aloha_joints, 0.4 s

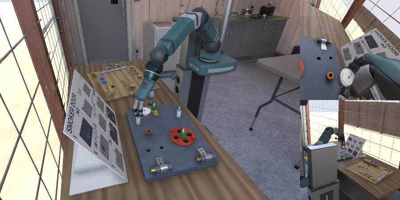R joints 56 49 64 30 0, 478 -603 130, -1 1 -100, 56 -83 -1, 50, tips 15 14 124, 24 79 126, 6 79 126. Torso joints 630. Base. Camera 1078 -796 581, -80 29 -53, 33 94 1
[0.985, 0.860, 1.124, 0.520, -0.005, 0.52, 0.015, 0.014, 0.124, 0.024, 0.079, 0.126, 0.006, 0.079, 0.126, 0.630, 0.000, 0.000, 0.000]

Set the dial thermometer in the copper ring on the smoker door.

[0.939, 0.933, 1.041, 0.521, 0.004, 0.37, 0.016, 0.030, 0.122, 0.024, 0.071, 0.125, 0.005, 0.070, 0.124, 0.631, 0.000, 0.000, 0.000]
